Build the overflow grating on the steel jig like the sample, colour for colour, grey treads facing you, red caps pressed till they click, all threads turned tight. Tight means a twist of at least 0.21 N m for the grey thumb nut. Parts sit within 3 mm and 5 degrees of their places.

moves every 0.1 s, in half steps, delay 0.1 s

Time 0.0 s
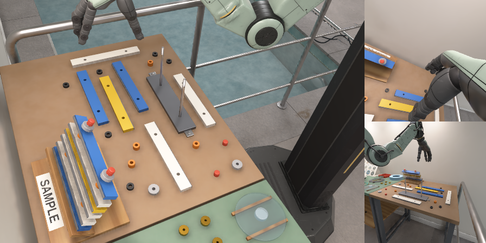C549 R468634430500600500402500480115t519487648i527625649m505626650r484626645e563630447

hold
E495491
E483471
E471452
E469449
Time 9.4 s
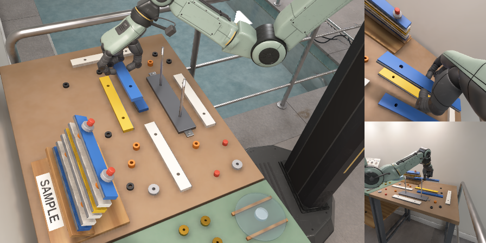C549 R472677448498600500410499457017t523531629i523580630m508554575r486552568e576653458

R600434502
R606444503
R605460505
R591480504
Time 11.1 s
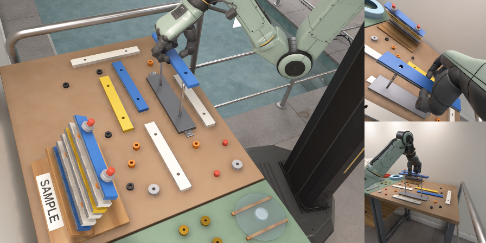C549 R508665449501600500409501458017t523531629i523580630m508554575r486552568e598662457

R500512500
R500512500
R500512500
R500510500
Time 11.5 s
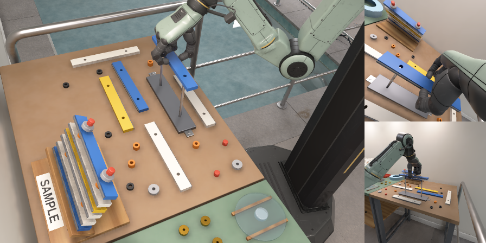C549 R508667449501600500409501459017t523531629i523580630m508554575r486552568e600663457

R500506500
hold
hold
hold
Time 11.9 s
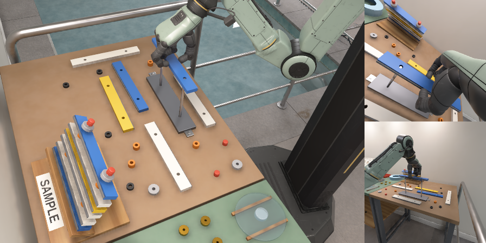C549 R508669449501600500409501459017t523531629i523580630m508554575r486552568e601663456

R500516500
R500534500
R502554500
R502568500
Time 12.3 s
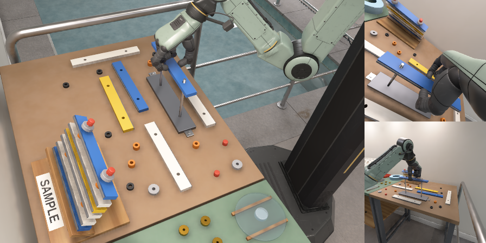C549 R508674449501600500409501459017t523531629i523580630m508554575r486552568e603664456

R500576500
R500576500500500502500
R502576500
R500572500
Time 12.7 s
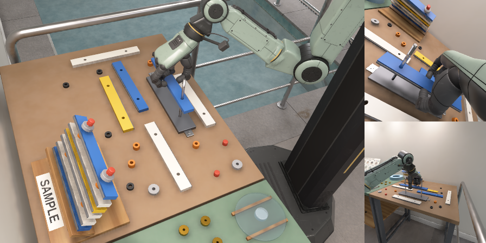C549 R508691449501600500409501459017t523531629i523580630m508554575r486552568e611665455

R500566500
R500556500
R502540500
R502522500
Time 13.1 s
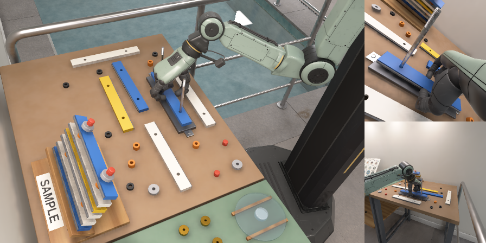C549 R508705449501600500409501459017t523531629i523580630m508554575r486552568e616666454

hold
R500502498
hold
hold
R500502500t500503499i501495498
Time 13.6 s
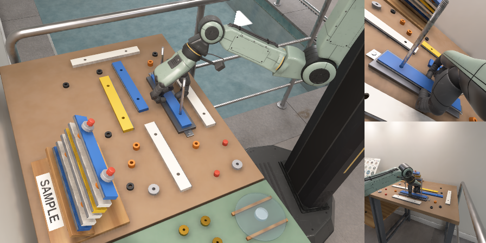C549 R508706449500600500409500459017t523531629i523580630m508554575r486552568e617666454

Rt500501500i500498500
R500500500t500499500i500501500
hold
R498492498500502500500t500499500i500501500
R493482496500504500500t500499500i500501500
R475466491500512500500t500496500i500503500
R452454484500520500500t500495501i499505500m500499504r500498503
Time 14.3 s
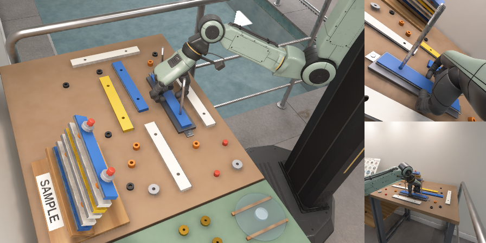C549 R507704448500600500408500460019t523530629i523582630m508554575r486552568e616666454

R424452485500530500500t500497499m500498508r500499506
R404460493498538500500m500499510r500499506
R391476513494536499500m500499508r500499507
R389490535490532500500m500500506r500499505
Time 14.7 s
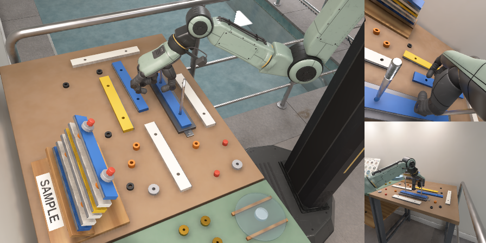C549 R492695446500600499402500481025t523525629i522587630m508552583r486551573e602664454

R393504556485528501500r500498505
R402516570485524501500
R412524580485518503500
R421528586483514503500m500500501
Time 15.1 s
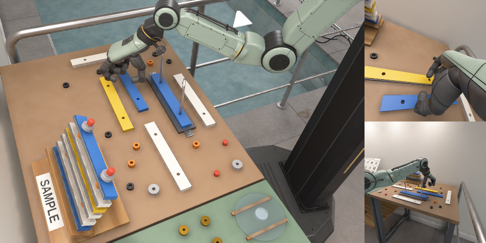C549 R468695456501599489400501502025t523525628i522587630m508552589r487548579e582657458

R432528586483510503500
R442526586485508505500
R457522573489506506500
R473518554491504504500
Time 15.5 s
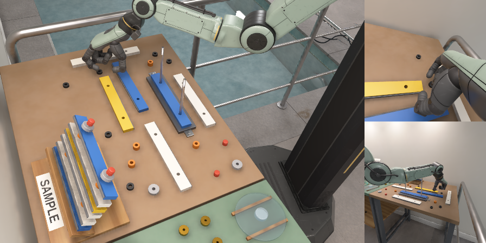C549 R453701474499597477401501510025t523525628i522587630m508552590r487548580e567647468

R485510532
R495504513500502502500
hold
hold
